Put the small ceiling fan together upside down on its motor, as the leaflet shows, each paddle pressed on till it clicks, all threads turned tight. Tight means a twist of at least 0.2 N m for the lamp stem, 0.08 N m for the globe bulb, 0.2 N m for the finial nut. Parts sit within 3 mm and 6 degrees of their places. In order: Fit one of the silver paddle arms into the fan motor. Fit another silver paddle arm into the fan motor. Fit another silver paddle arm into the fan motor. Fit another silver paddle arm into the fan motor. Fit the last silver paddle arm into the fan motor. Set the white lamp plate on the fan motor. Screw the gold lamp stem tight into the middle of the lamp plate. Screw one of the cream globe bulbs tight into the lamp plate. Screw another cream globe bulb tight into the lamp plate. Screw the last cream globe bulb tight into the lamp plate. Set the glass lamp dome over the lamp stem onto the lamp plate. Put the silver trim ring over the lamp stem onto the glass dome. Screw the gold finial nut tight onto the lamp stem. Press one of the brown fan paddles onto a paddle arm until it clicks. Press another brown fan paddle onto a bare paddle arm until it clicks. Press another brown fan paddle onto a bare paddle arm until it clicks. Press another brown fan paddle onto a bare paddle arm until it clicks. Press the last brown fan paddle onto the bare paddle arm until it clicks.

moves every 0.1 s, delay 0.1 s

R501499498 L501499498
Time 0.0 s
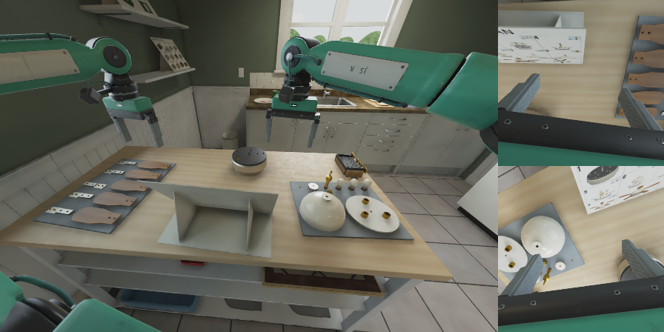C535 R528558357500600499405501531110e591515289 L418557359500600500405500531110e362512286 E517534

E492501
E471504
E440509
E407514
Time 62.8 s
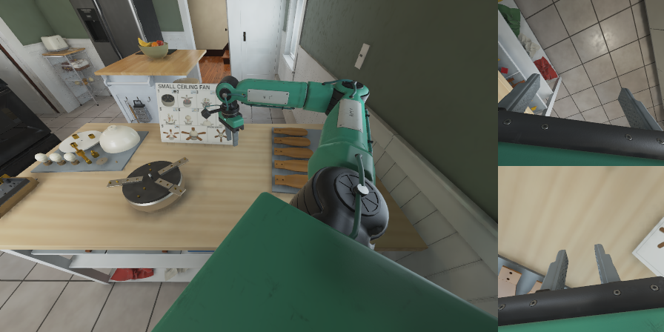C545 R485608390500600500442500581038e575554367 L342551193500600500441500419110e394506116 E445545

R556505526500504500500
R555504526500504500500
R555504526500504499500
R555504525501504499500
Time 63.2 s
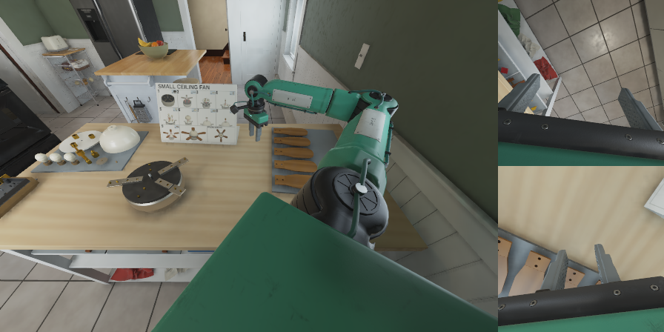C545 R512610402500600500448500585038e594559354 L341551193500600500441500419110e394506117 E445545

R555504525501504500500e521509481
R554503525500504500500e516511484
R555504525500505500500
R555504525501505500500
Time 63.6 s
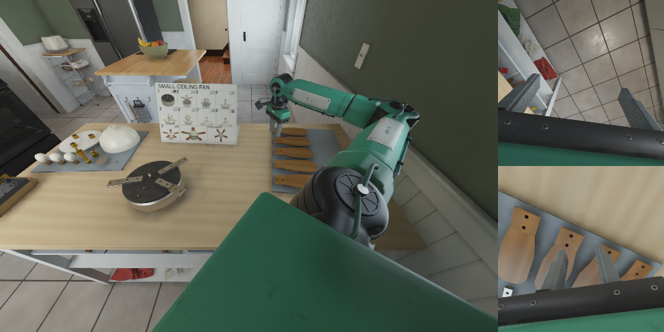C545 R533612412500600500452500588038e601562348 L341551193500600500441500419110e393506117 E445545

R555505525500504499500
R554503525500504499500e505503494
R555503525501504500500e503504497
R556504526501504500500e501501499
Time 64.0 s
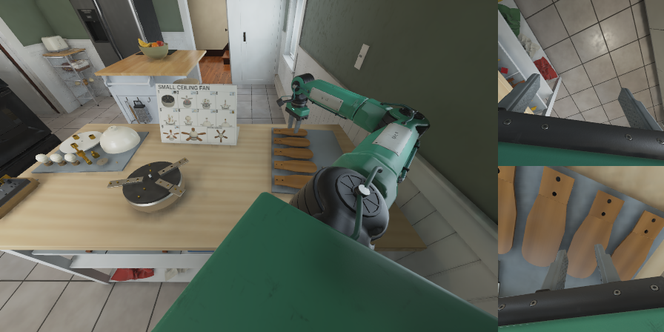C545 R557615423500600499458501591038e605564343 L341552193500600500441500419110e393507117 E445545

R555504526501504499500e497497504
R553503525501504499500e494498507
R550502524501504499500
R545502521501504499500
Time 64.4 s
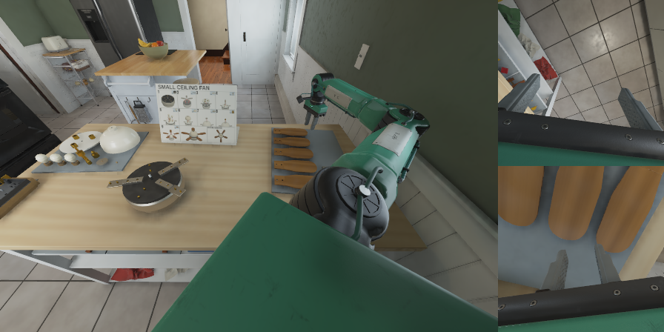C545 R582617434500600500464500593038e604564344 L341552193500600500441500419110e393506117 E445545

R535501517501503500500
R525500512501502500500
R513499506
hold
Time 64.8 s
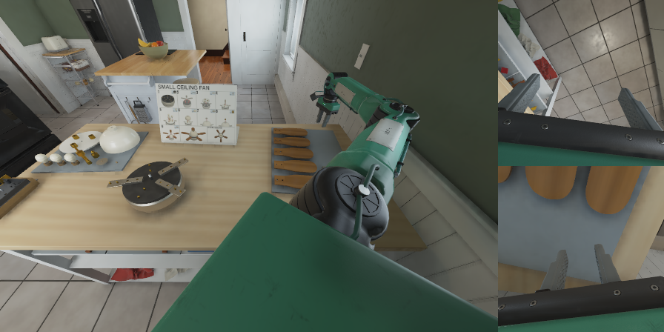C545 R598618442499600500468500595038e599562349 L341551193500600500441500419110e393506116 E445545

hold
hold
hold
hold
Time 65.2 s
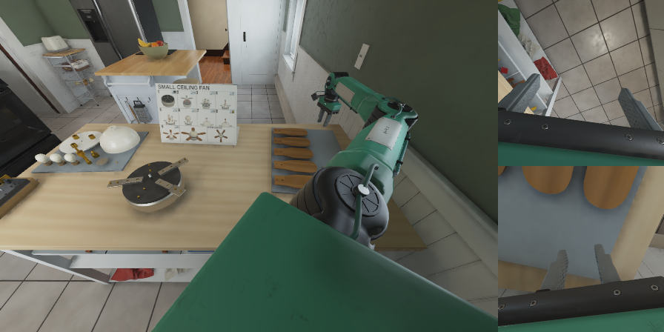C545 R599618442500600500468500595038e599561349 L341551193500600500441500419110e393506117 E445545

hold
R499498498
hold
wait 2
B502502498
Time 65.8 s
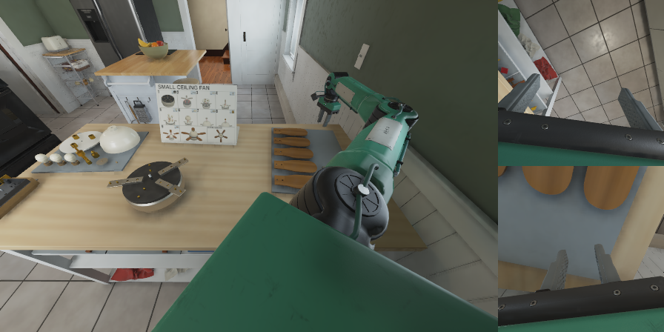C545 R599618442500600500468500595038e599561349 L341552193500600500441500419110e393506117 E445545

B506507493
B512515487
B519524480
B525531473
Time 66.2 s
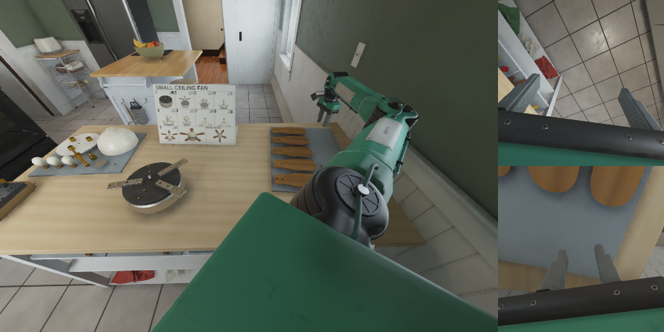C545 R598619442500600500468500595038e598561348 L341551193500600500441500419110e392507116 E445545

B530537467
B534542464
B538547459
B541548456
